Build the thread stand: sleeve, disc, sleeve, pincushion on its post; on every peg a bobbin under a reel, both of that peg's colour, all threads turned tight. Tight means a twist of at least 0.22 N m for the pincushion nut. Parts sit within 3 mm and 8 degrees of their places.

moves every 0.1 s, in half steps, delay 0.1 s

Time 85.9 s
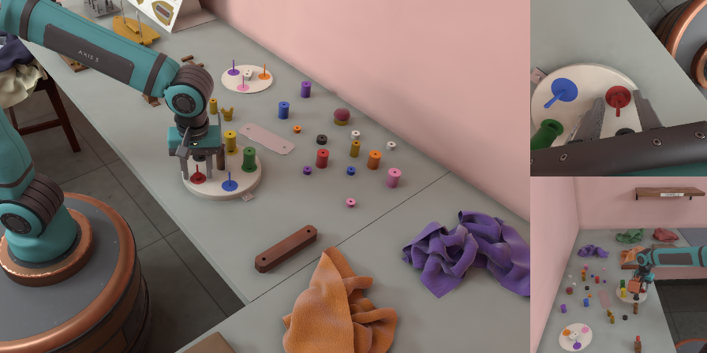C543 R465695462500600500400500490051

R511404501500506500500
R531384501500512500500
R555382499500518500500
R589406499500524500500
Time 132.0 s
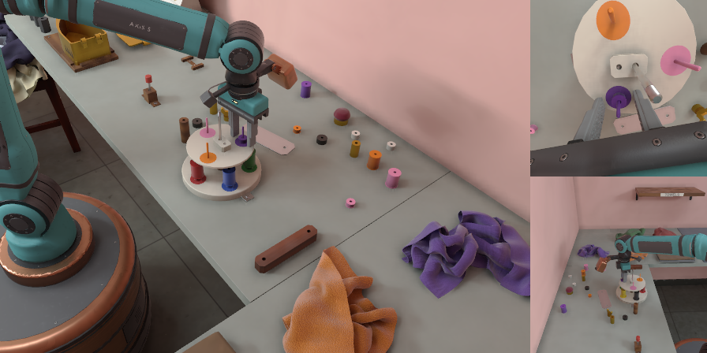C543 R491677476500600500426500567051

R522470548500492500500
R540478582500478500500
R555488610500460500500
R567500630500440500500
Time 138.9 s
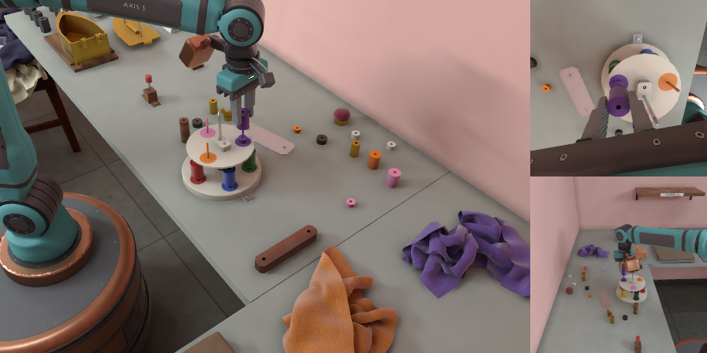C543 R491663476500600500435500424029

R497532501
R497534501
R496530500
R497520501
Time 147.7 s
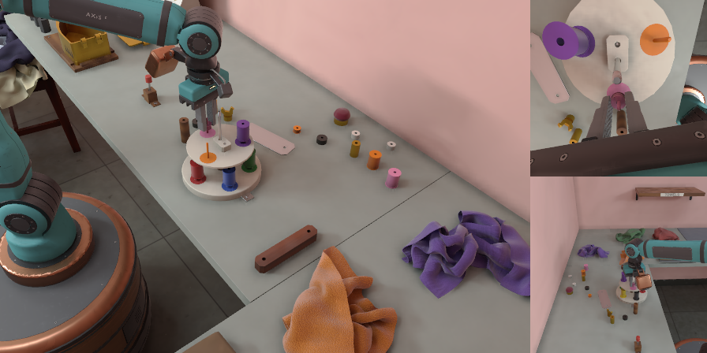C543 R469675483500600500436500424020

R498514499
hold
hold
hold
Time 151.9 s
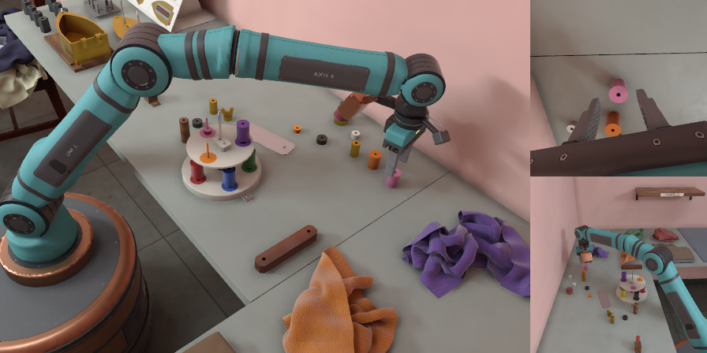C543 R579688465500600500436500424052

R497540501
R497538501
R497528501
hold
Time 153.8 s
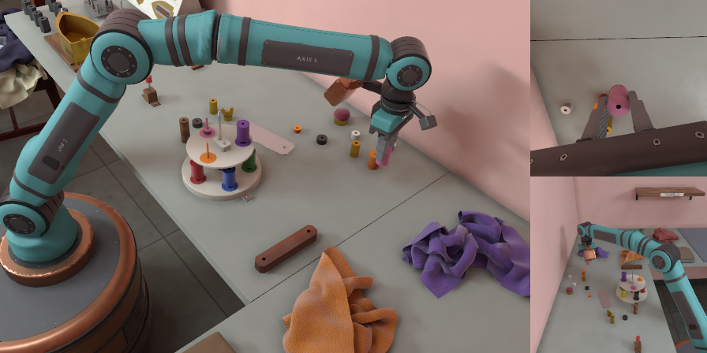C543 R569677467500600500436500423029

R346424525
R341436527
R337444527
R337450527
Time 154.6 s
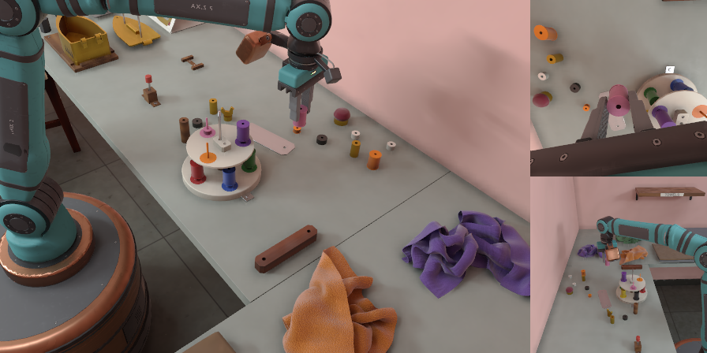C543 R519658475501600500436501424029

R334460528
R334466528
R335480526
R342496525
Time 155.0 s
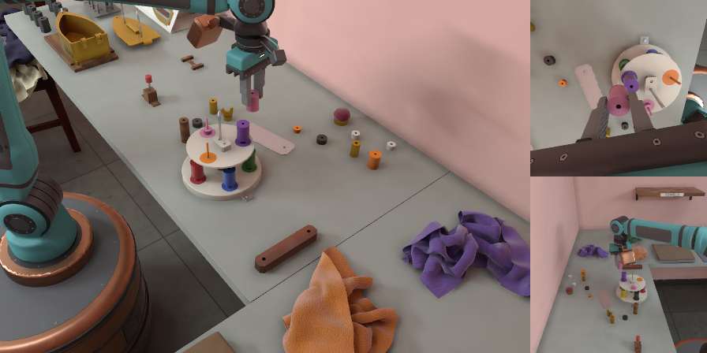C543 R492652479501600500436501423029

R367522520
R399544517
R438550510
R466544505
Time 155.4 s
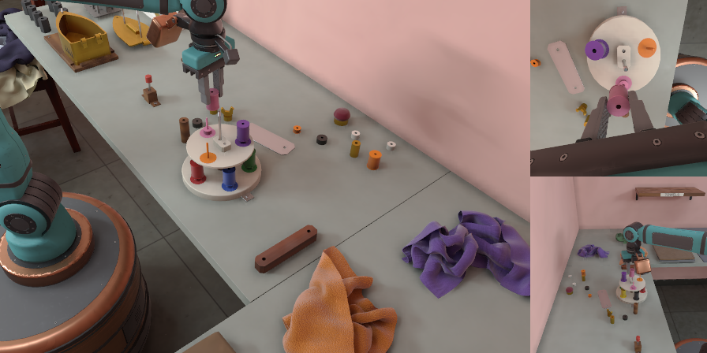C543 R472656483500600500436500423029

R486526501
R493512501
hold
hold
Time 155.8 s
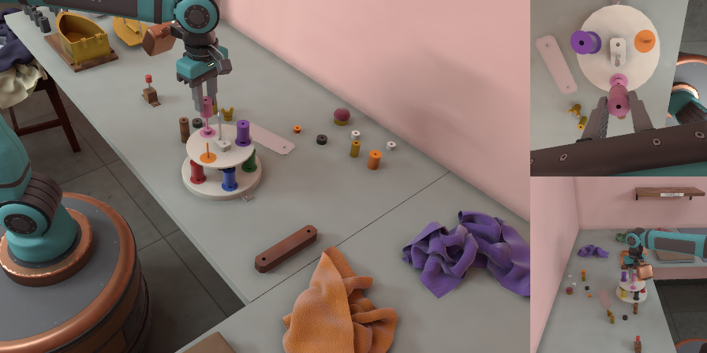C543 R470661483500600500436500424029

hold
R497502501
R497504501
R497508501
R498510499
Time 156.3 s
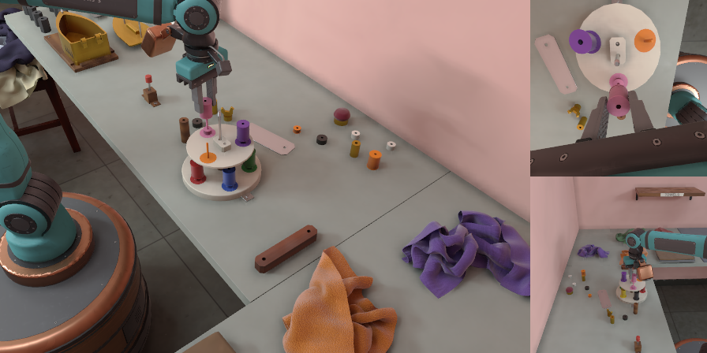C543 R469661483500600500436500424029

R498516499
R498522499
R497532501
R497538501
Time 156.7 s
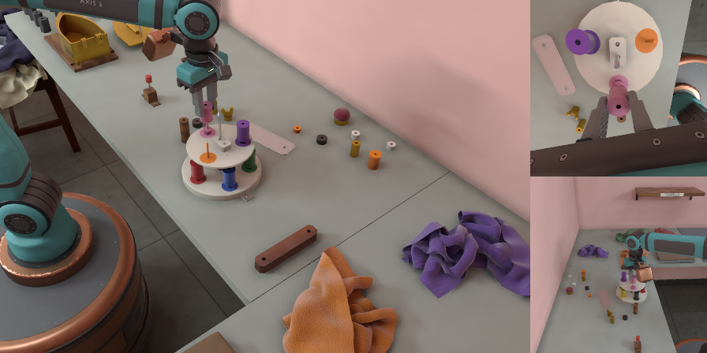C543 R469664483500600500436500424029

R497536501
R498526499
R498516499
hold
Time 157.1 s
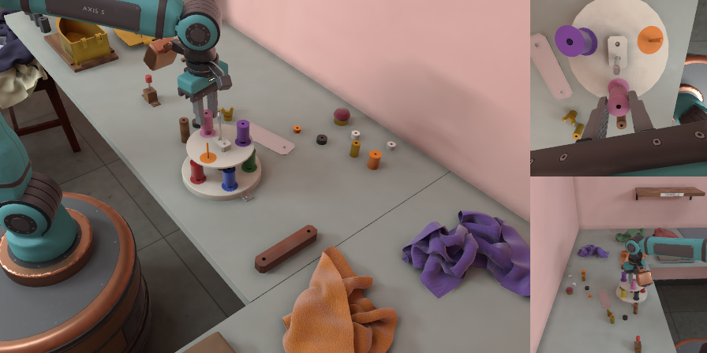C543 R469670483500600500436500424029

hold
hold
hold
R497496501500500500523
hold
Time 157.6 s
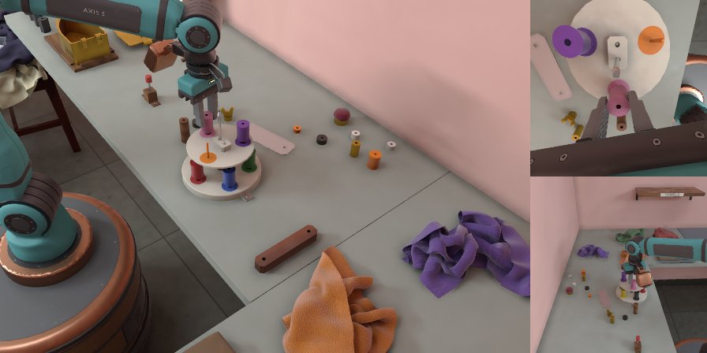C543 R469671483500600500436500424029

hold
R498494499
R498486499
R498472499500502500490
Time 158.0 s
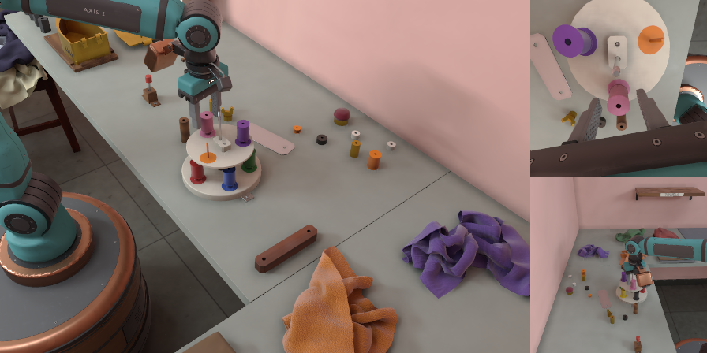C543 R469670483500600500436500424052

R503450504
R510432507500506500500
R531434519500512500500
R554452531500524500500
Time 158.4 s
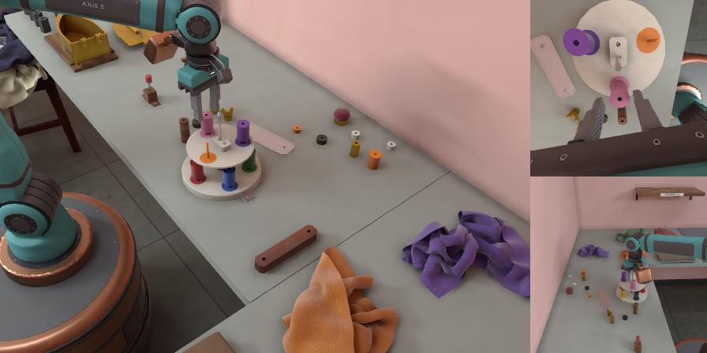C543 R470664483500600500435500424042

R581482547500544500500
R601510558500562500500
R611532563500574500500
R615548565501580498500
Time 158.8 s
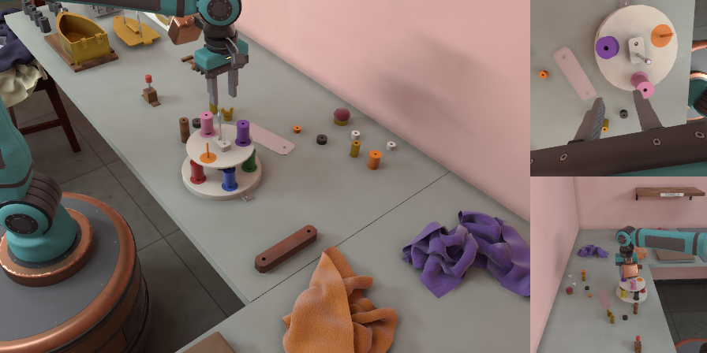C543 R481659490499600500421500439042

R613558564501584498500
R611564563501586498500
R610570565501586498500
R607576563499586497500
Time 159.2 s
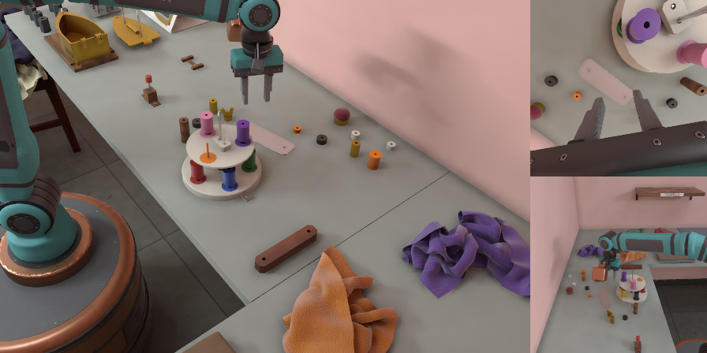C543 R500668500499600500402499481042

R603582561499582497500
R595588555501576498500
R579586544501560498500
R557582533501542498500
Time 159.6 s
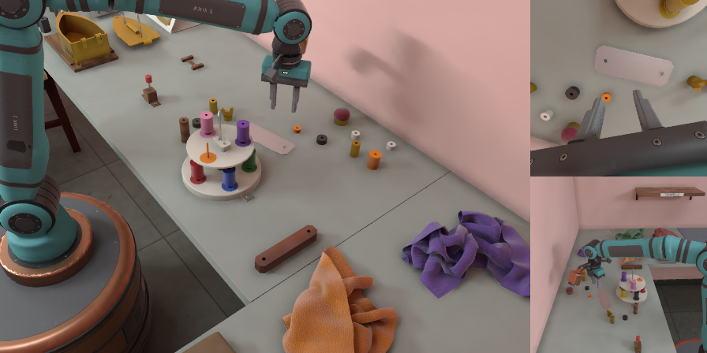C543 R517681510499600499404499527042

R535564523
R518546514501510498500
R506524506501504498500
hold
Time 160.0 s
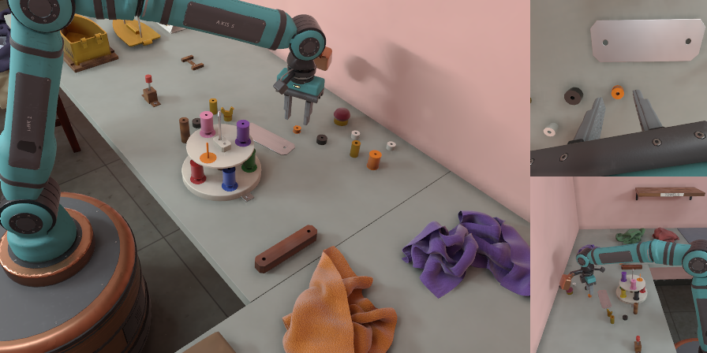C543 R525693514499600500410500544042

R500502500
hold
hold
hold
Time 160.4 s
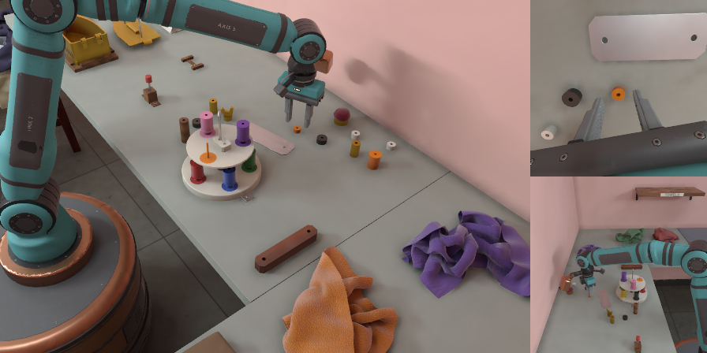C543 R525694514500600500410500544042

R497504501
R498512499
R498522499
R496528498
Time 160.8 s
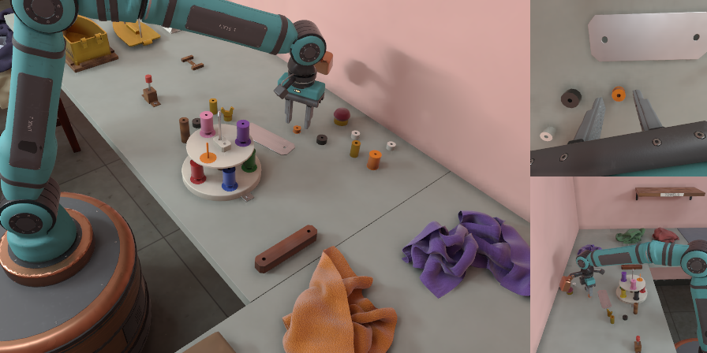C543 R525696514500600500410500544042

R496524500
R497518501
hold
R497504501500500500460
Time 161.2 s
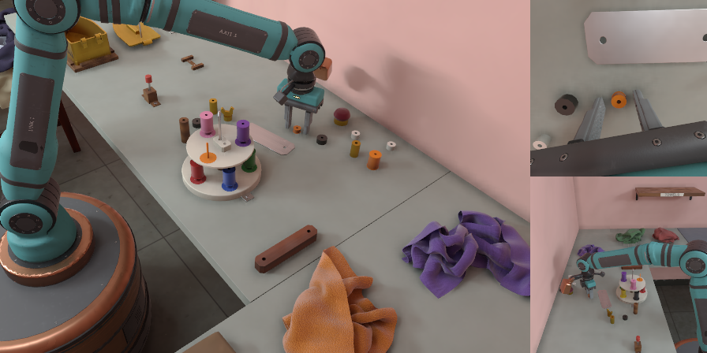C543 R525700514500600500410500544042

R497500501500500500460
R497500501500500500464
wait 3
R498498499
R498486499
R495470497
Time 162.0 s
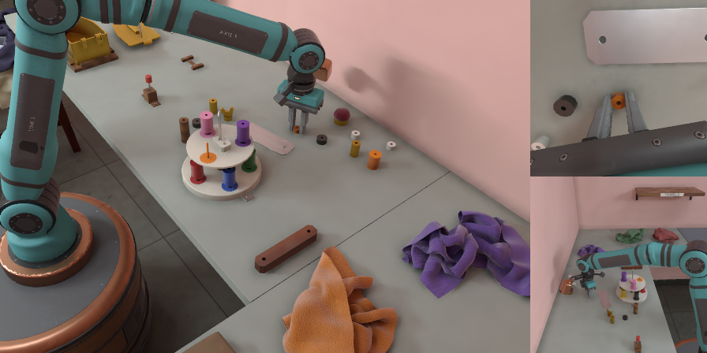C543 R525700514500600500410500544019

R487442491498504499500
R475416480499508497500
R458394460501516498500
R440386443500524500500
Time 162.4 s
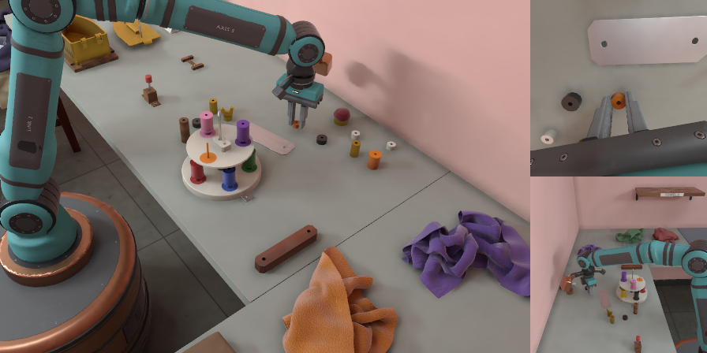C543 R524694513500600500411500546019

R425386429500532500500
R416394419500538500500
R409400411500540500500
R405406409499540502500
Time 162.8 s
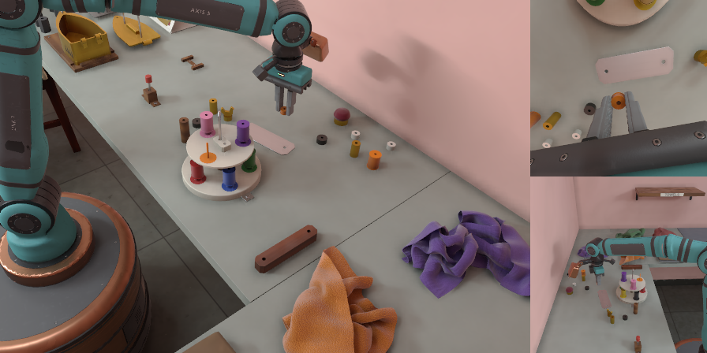C543 R514676503501600500419500559019

R403410406499540502500
R401414405499542502500
R397420403498542499500
R396426402498542499500
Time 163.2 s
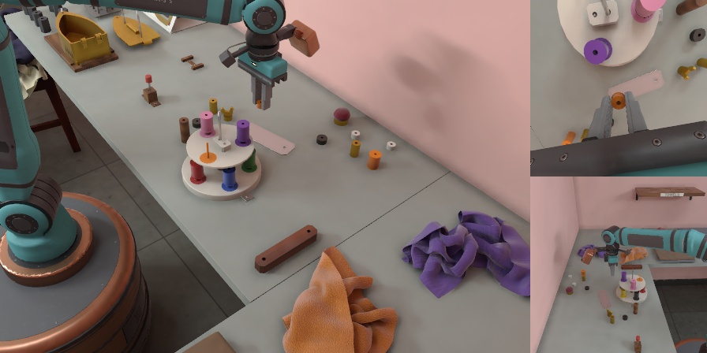C543 R499662488500600501435500576019

R397440400498540499500
R398460401499538502500
R409494411499532502500
R424526426499526502500
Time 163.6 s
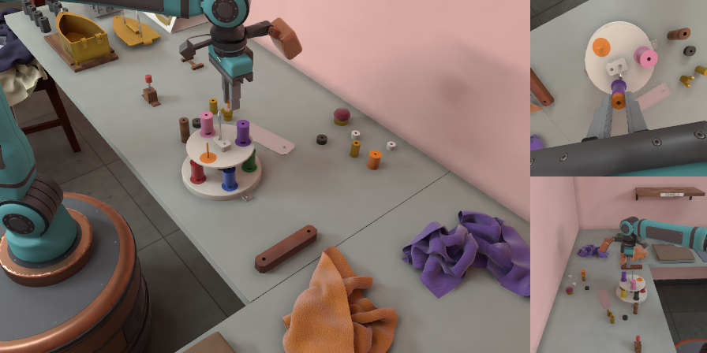C543 R483652472501600501454500589019

R446556449497518501500
R463570467497512501500
R480566483
R489548492
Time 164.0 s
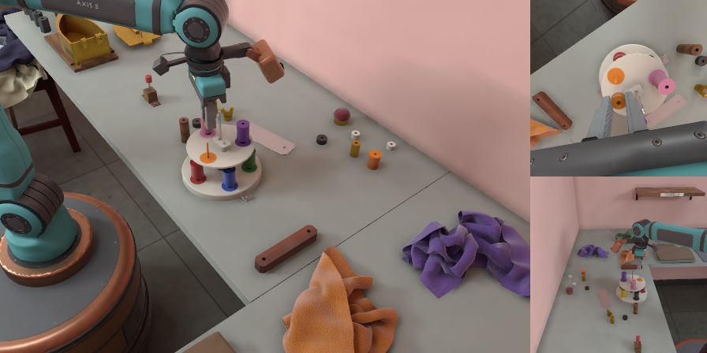C543 R473658462500600500465500594019

R493528496
hold
hold
hold
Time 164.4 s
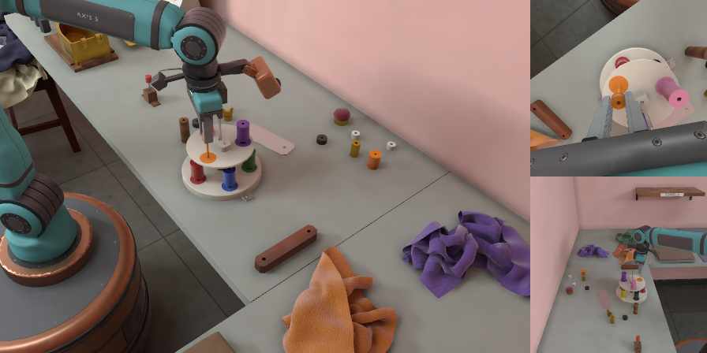C543 R472665461500600500466500594019

hold
R498500499
R498504499
R498508499
R497510501
R497510501
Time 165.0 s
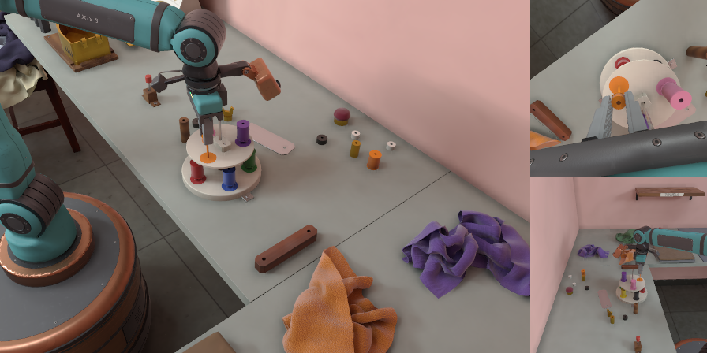C543 R472666461500600500466500594019

R497514501
R497526501
R497540501
R497548501
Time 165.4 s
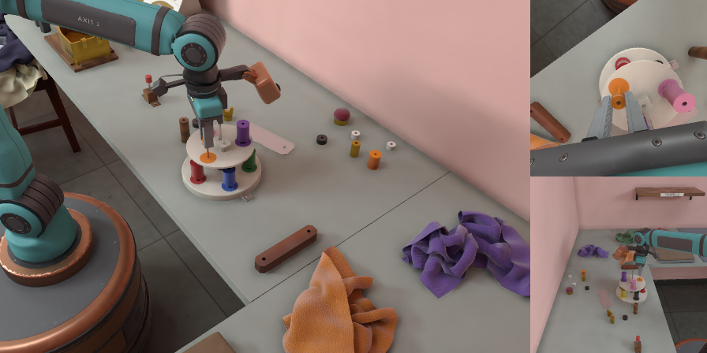C543 R472669461500600500466500594019

R497546501
R497538501
R498526499
R498514499
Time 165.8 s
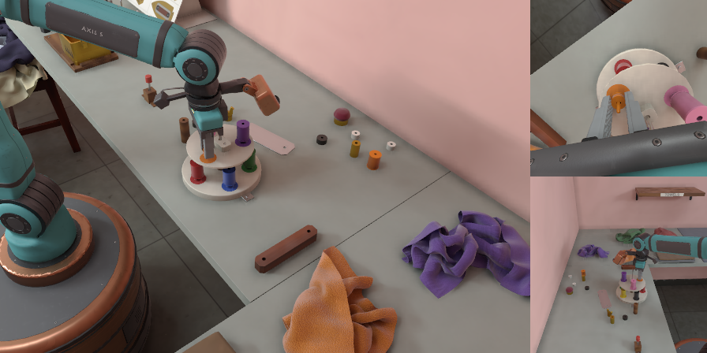C543 R472676461500600500466500594019

hold
R497500501
hold
hold
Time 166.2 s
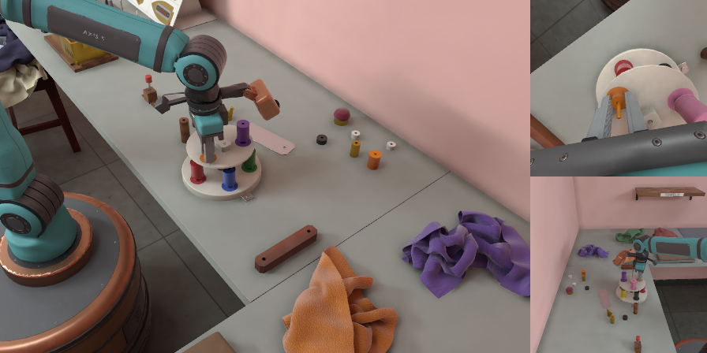C543 R472678461500600500466500594019

R497496501501500498523
hold
hold
R497494501
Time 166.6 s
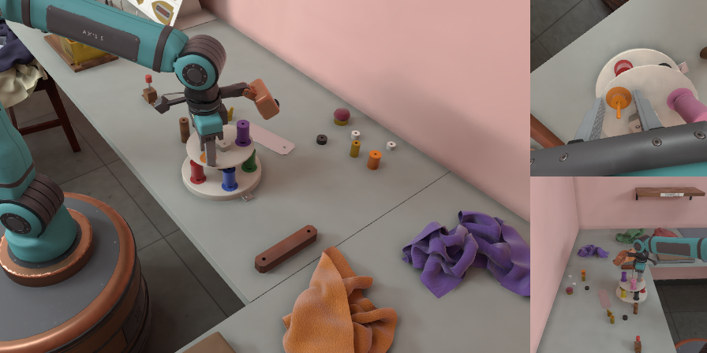C543 R472678461500600500466500594042

R497486501
R497470501
R498440499
R502410501500502500510
